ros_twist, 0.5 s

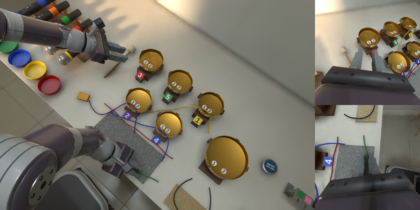R 441 -148 27, 22 -59 -78, -94 -35 1, 13. L 679 191 130, 71 -41 -57, -50 -87 1, 30. Camera 401 -199 749, 34 22 -91, 71 -69 10

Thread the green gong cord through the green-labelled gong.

right_twist: {linear: {x: 0.002, y: -0.005, z: -0.015}, angular: {x: 0.01, y: -0.01, z: -0.01}}
right_gripper: {position: 0.013}
left_twist: {linear: {x: -0.001, y: 0.000, z: 0.001}, angular: {x: 0.00, y: 0.00, z: 0.00}}
left_gripper: {position: 0.030}
